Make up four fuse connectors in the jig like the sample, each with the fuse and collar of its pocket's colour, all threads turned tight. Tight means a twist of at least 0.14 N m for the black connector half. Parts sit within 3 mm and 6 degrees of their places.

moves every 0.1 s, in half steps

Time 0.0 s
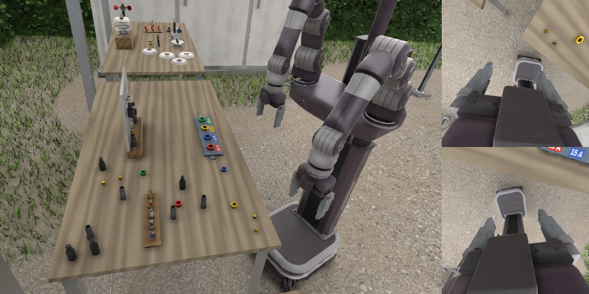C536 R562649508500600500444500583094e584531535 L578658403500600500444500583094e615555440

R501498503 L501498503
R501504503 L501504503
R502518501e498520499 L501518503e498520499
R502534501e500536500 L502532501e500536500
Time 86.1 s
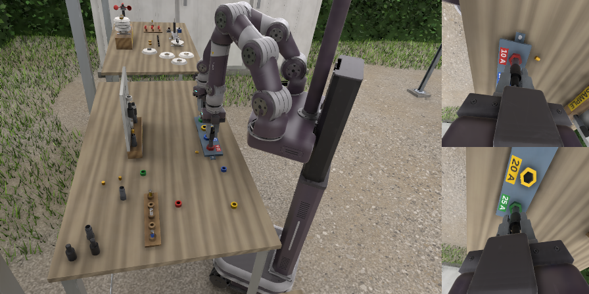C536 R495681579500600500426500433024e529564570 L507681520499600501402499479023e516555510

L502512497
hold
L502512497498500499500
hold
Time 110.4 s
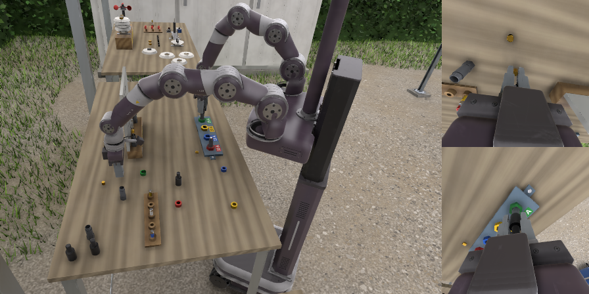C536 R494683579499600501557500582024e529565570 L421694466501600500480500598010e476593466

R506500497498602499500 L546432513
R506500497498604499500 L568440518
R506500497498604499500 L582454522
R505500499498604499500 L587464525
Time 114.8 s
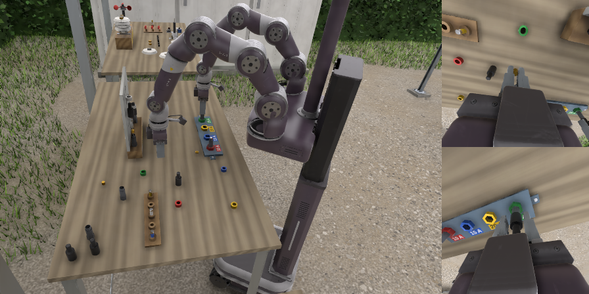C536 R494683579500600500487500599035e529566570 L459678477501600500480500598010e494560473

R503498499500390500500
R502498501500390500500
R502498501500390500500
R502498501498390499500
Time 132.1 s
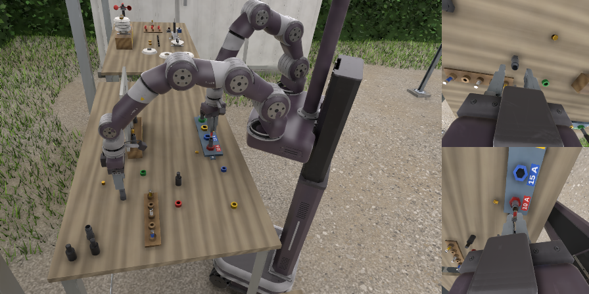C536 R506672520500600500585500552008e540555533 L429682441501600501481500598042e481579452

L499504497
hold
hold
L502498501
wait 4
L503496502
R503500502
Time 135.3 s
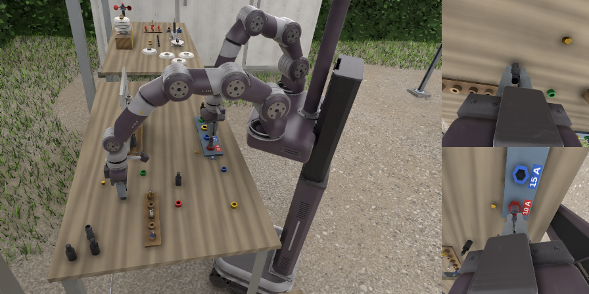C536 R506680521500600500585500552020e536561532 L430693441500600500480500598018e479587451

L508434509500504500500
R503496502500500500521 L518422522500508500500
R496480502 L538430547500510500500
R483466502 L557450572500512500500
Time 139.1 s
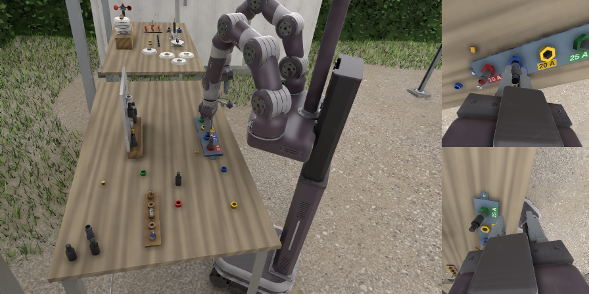C536 R517668599500600500585500552046e548551580 L503686539500600500530500595018e519564516

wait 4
L501504498
L500512500
L500518500
L501520498
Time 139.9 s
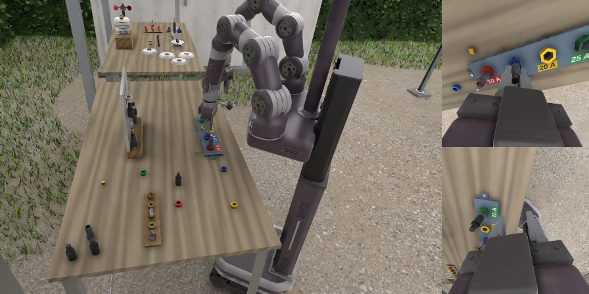C536 R517668599500600500585500552046e548551580 L503688540500600500530500595018e518566518

L501520498
L501520498
L501512498
hold
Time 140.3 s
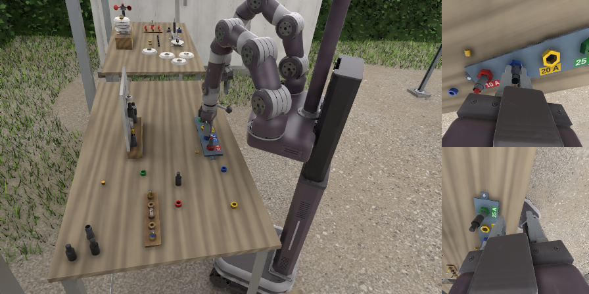C536 R517668599500600500585500552046e548551580 L503692540500600500530500595018e517569519

hold
L501502498501500498517
L501498498
L501482498
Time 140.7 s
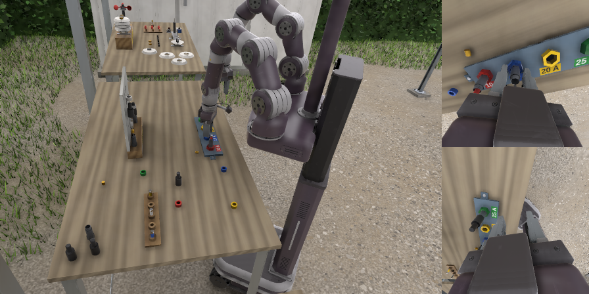C536 R517668599500600500585500552046e548552580 L503692540500600500530500595035e517569519

L502460497
L501434494
L494420490500500500507
L472426465
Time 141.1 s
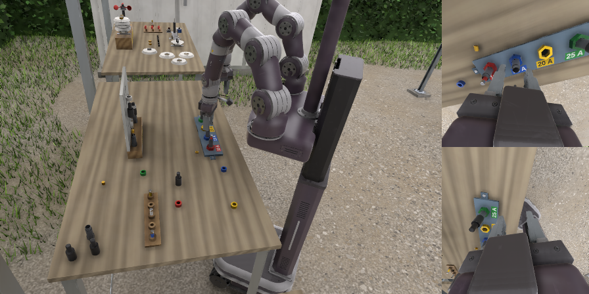C536 R517668599500600500585500552046e548551580 L503680539500600501530500595042e520559513

L447444439
L430470421
L424492415
L423504414
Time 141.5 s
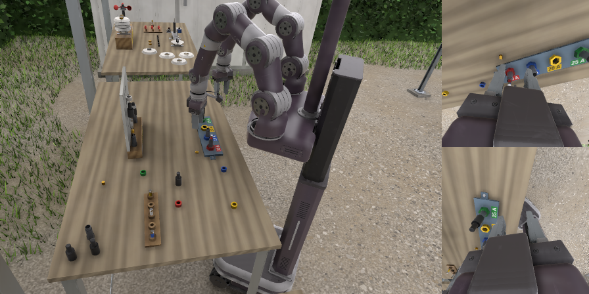C536 R517668599500600500585500552046e548551580 L487673522501600501530499595042e511554499

L423510414
L424512412
L424512412
L424510412498500503500
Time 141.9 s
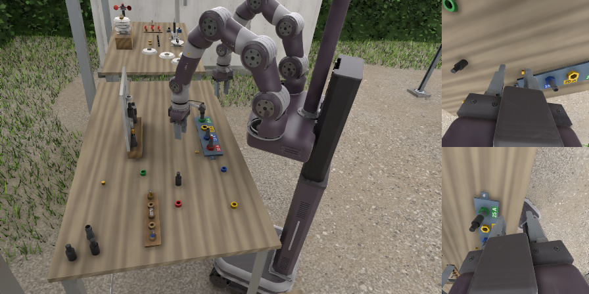C536 R517668599500600500585500552046e548551580 L473675506501600501530499595042e503556491

L425510413
L425512413
L423512414
L423512414
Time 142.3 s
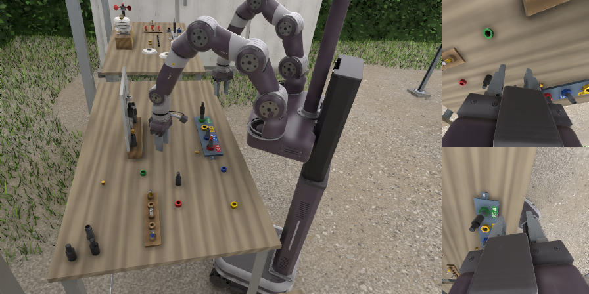C536 R517668599500600500585500552046e548551580 L454678486501600501530499595042e492563477

L427512414
L436514424
L446516437
L462516457
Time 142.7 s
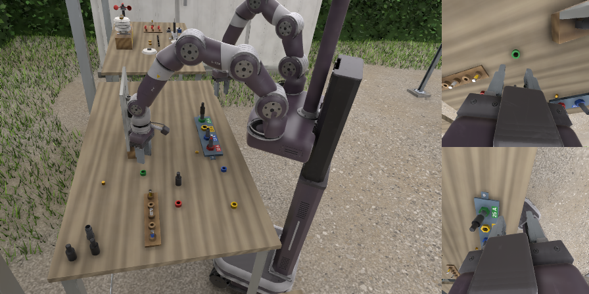C536 R517668599500600500585500552046e548551580 L442681473501600501530499595042e486569470

L477514473
L490510485
L499504495
hold
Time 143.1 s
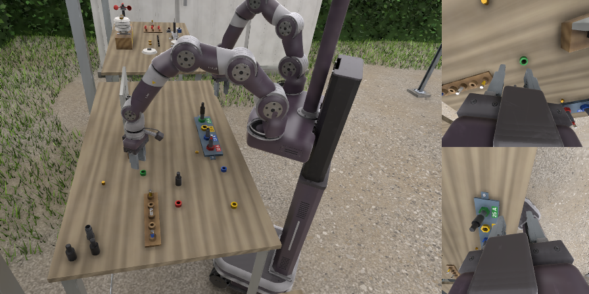C536 R517668599500600500585500552046e548551580 L439683469500600501530499595042e484572468

hold
hold
hold
L502498504
hold
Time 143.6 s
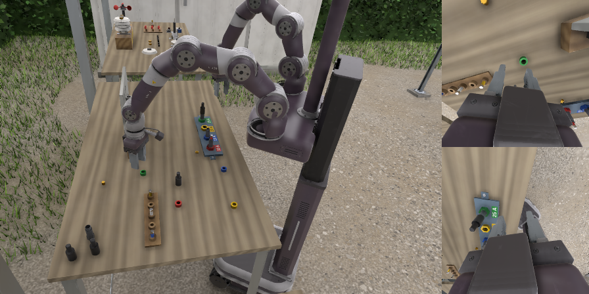C536 R517668599500600500585500552046e548551580 L439683470500600500530500595042e484572468

hold
hold
B502501504
B507505515
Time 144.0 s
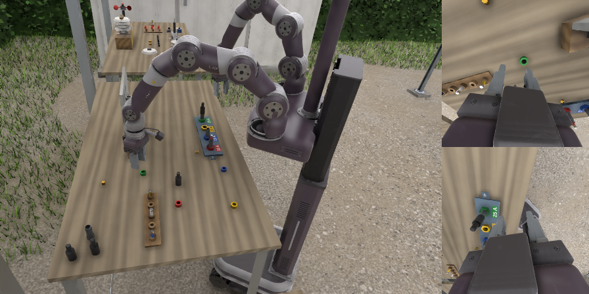C536 R516668599500600500585500553046e547551579 L439683468500600500529500596042e484572468

B514511531
B522518546
R494498494500500500500 B528522558
B531525566
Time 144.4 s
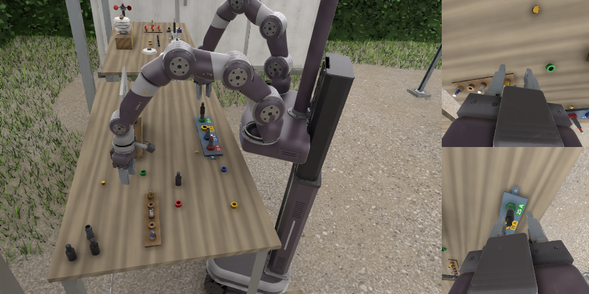C536 R490668584500600500576500565046e528551571 L433683444500600500515500599042e479573452

B532527570
B532527569
B529524563
B525520554
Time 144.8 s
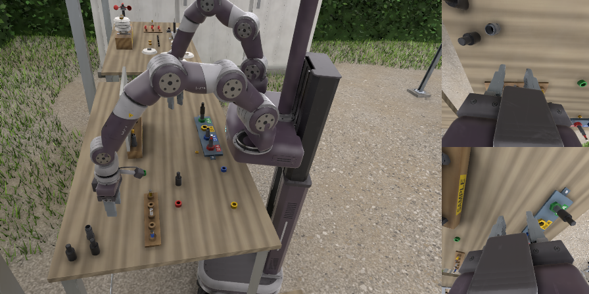C536 R460668557500600500562500579046e499551553 L432684409500600501495499600042e475572426

B519515542
B512510527
hold
hold
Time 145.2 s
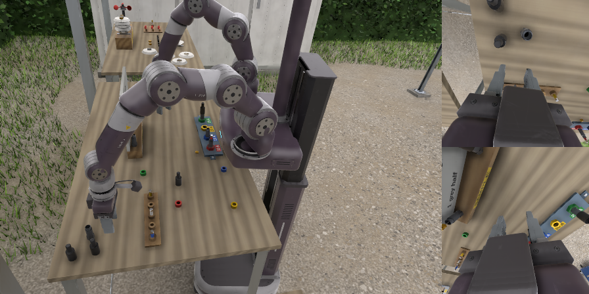C536 R451668547500600500556500583046e488551543 L433684398500600501488499599042e476572415

hold
hold
hold
hold
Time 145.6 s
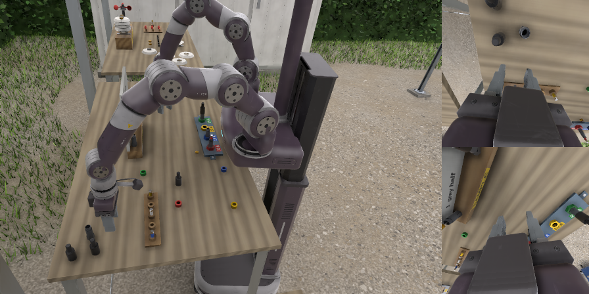C536 R452668548500600500557500582046e488551543 L433683398500600500489500599042e475572415

hold
hold
hold
hold
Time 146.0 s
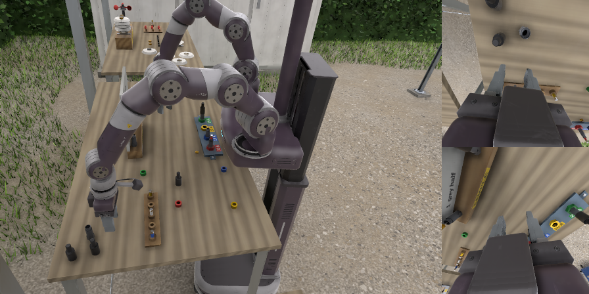C536 R452668548500600500557500582046e488551543 L434683398500600500489500599042e475572415

R506502485 L484496500
R513508466 L464492498
R519512446 L442490497
R522514430 L433490496
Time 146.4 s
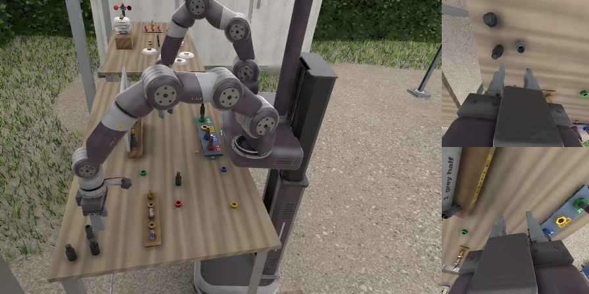C536 R455670540500600500557500582046e488552539 L424682398500600500489500599042e473576416

R521518415 L442494497
R519522407 L457498498
R512522403 L475502499
R505522404 L488504500
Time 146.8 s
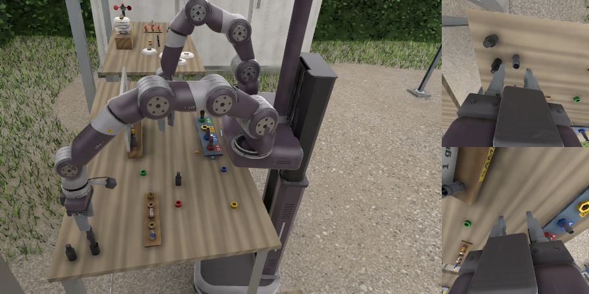C536 R457675517500600501557499582046e487555524 L415683397500600500489500599042e468583416

R496522403
R487522402 L502500501
R479522405
R471522407
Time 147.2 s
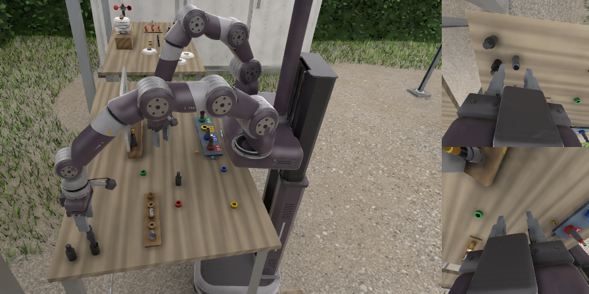C536 R454680499500600501557499582046e485560514 L415683397500600500489500599042e468584416

R461522411
R455524414
R455524426
R457524438
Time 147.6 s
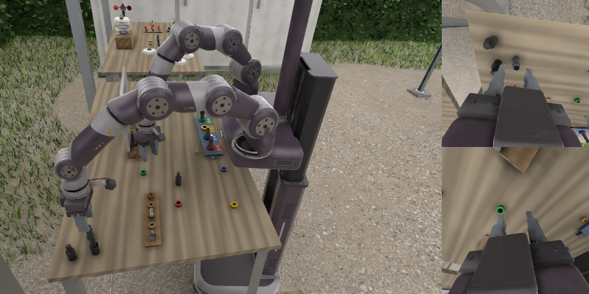C536 R445685481501600500557499582046e480570503 L415683397500600500489500599042e468583416

R466520455
R478516471
R487512486
R494508494499500502500
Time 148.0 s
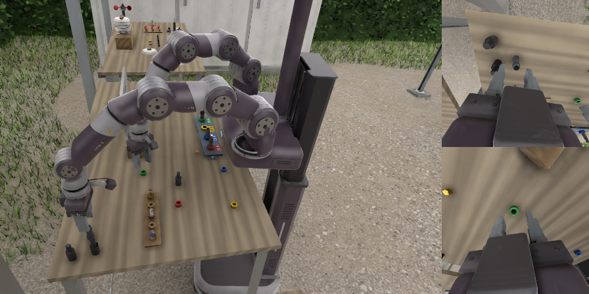C536 R440689475500600500557500582046e478577499 L415683397500600500489500599042e468583416

R498504499
hold
hold
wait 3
R501498505
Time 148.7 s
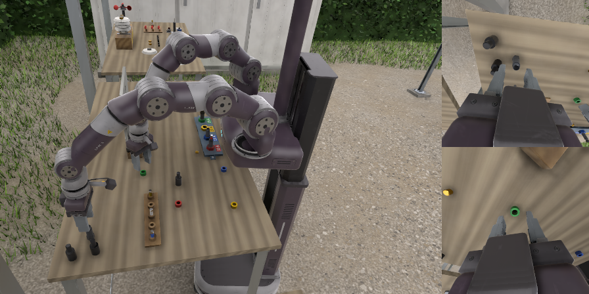C536 R440689475500600500556500583046e477578499 L415683397500600500489500599042e468583416

hold
hold
hold
R501516503 L501518505
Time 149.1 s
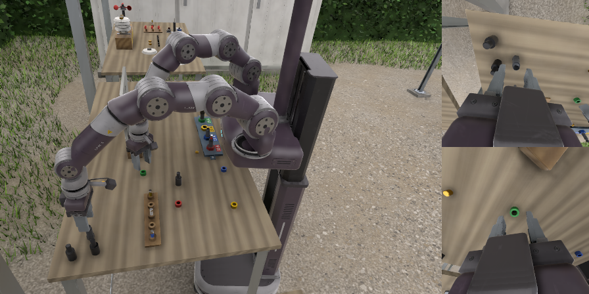C536 R440689476500600500556500583046e477578499 L415683397500600500489500599042e468583416

R499536502 L500540507
R499546502 L500552504
R502542501 L501550503
R502526501 L502532501
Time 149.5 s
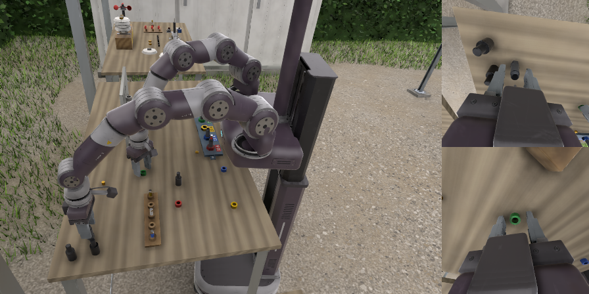C536 R439698475500600500557500583046e475585498 L415693398500600500489500599042e466591416

R503510502 L503510502
hold
hold
hold
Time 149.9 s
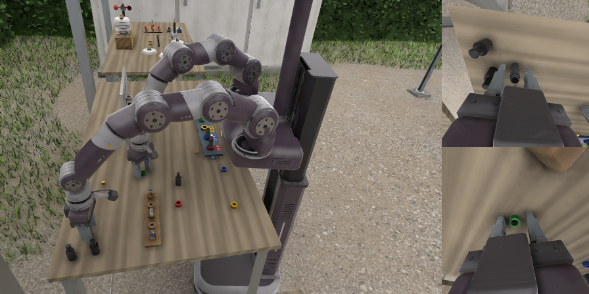C536 R439699476500600500556500583046e475586498 L415695398500600500489500599042e466592416

R500498500500500500460 L501498503500500500460
R502498501500500500460 L501498503500500500460
R502498504500500500460 L502498501500500500463
R502498504
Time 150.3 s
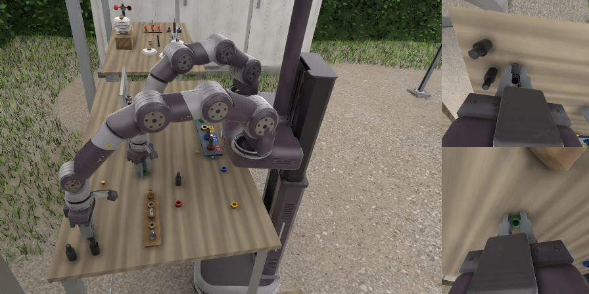C536 R439699476500600500556500583023e475586498 L415695398500600501489499599018e466593416

R502488501
R502470501
R507450511
R517436531
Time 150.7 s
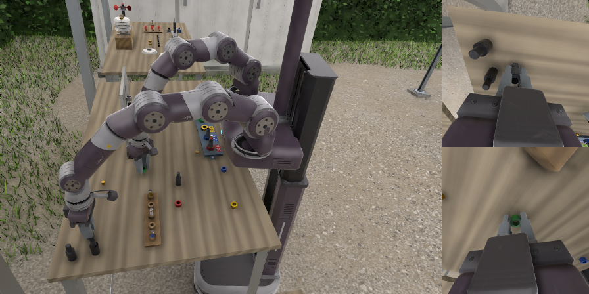C536 R440694476500600500556500583023e476581499 L415695398500600501489499599018e466593416

R527432553
R537440577
R543452594
R545464602
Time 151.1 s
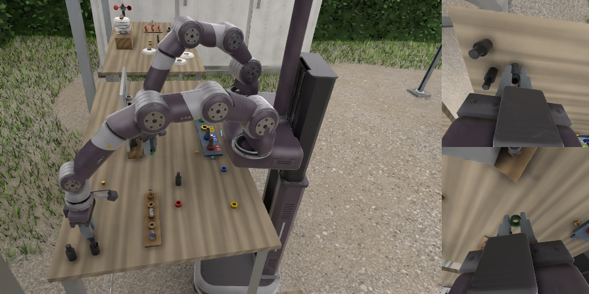C536 R446681491499600499556501583023e481566508 L415695398500600501489499599018e466593416

R540472606
R535474608
R532476609
R528476611
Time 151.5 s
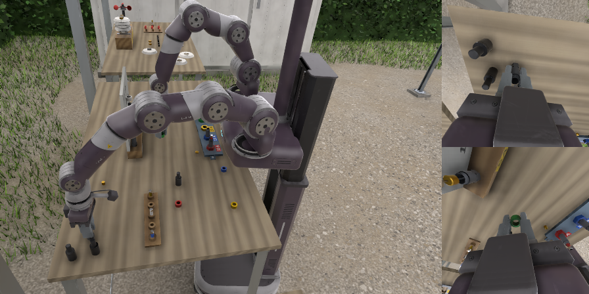C536 R454676513500600499557501582023e485557522 L415695398500600501489499599018e466593416

R521474611
R516474613
R511476613
R508476613
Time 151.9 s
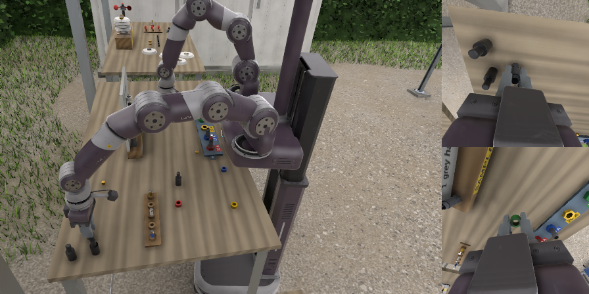C536 R457671537500600499557501582023e489551537 L415695398500600501489499599018e466593416

R501476614
R497476614
R491476612
R488478613
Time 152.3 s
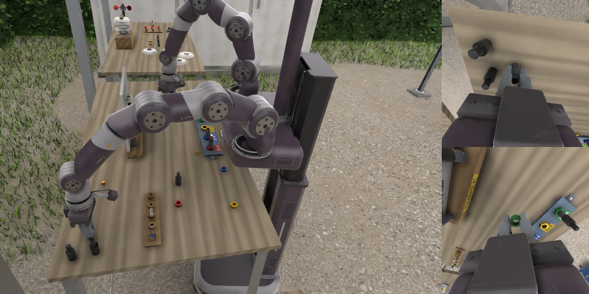C536 R456666561500600499557501582023e492550550 L415695398500600501489499599018e466593416

R483480606
R484488592500500500500
R485496570
R488504549
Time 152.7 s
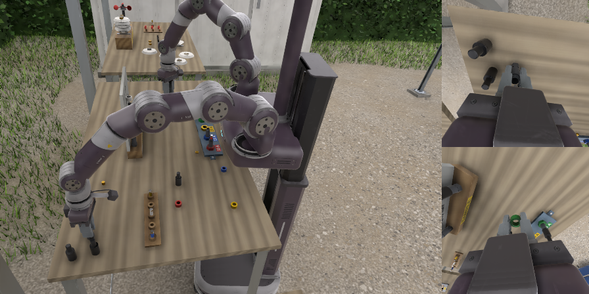C536 R452663580500600499557501582023e492552560 L415695398500600500489500599018e466593416

R493508528
R500506512
R502502504
hold
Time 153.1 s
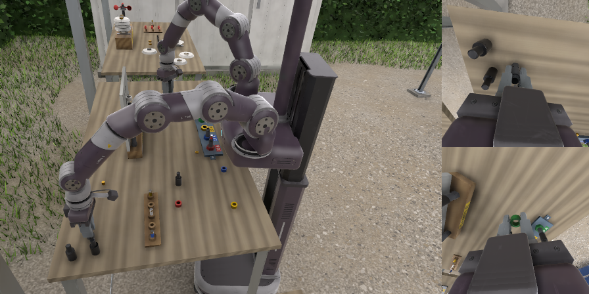C536 R451665584500600499557501582023e490554562 L415695398500600500489500599018e466593416

hold
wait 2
R502500497
hold
hold
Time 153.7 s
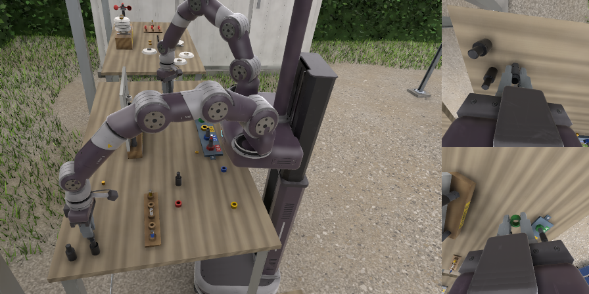C536 R451665583500600499557501582023e490554562 L415695398500600500489500599018e466593416

hold
L502480501
L503458502
L508436514
